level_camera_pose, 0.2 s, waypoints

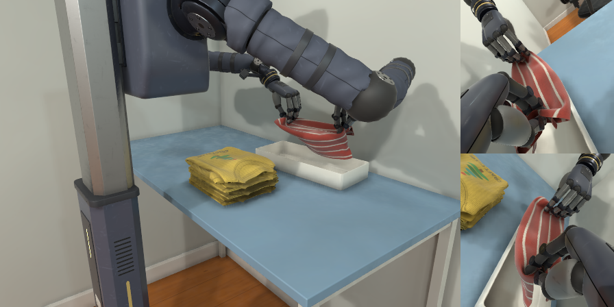R 324 259 1020, -13 98 14, -65 -19 74, 0, tips 10 48 120, 23 50 125, 4 59 127, -13 49 122, -28 50 109. L 184 259 1178, 13 98 -14, -65 19 73, 0, tips 17 -47 121, 22 -59 126, 5 -56 125, -13 -51 122, -28 -54 110. Base. Camera 442, -1 30 95, 100 2 0
R581565505487598514435481574000t500500500i500500500m500500500r500500500l500500500 L546565544513598486435519573000t500500500i500500500m500500500r500500500l500500500 B500500500

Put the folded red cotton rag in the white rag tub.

R581565510488598515434481573000t509520490i496487494m501487494 L546566549513598486435519573000t502480490i498518493m500507496r500499500
